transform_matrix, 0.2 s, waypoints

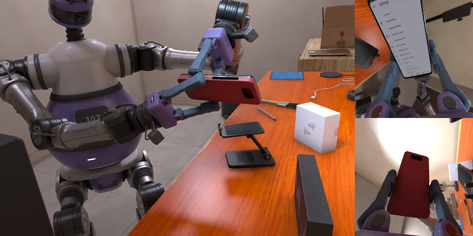R 657 238 195, 46 83 33, -36 51 -78, 78. L 629 248 214, 48 -62 -62, 35 -51 78, 75. Camera 1163 9 360, -89 28 -36, 34 94 -9
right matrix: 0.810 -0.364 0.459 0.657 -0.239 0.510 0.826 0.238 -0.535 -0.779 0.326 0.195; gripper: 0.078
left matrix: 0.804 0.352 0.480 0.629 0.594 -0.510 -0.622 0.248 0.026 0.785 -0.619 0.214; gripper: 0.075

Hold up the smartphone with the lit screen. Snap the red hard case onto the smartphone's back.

right matrix: 0.810 -0.359 0.463 0.656 -0.242 0.514 0.823 0.237 -0.534 -0.779 0.329 0.195; gripper: 0.068
left matrix: 0.807 0.356 0.472 0.627 0.591 -0.510 -0.625 0.247 0.018 0.783 -0.622 0.214; gripper: 0.065
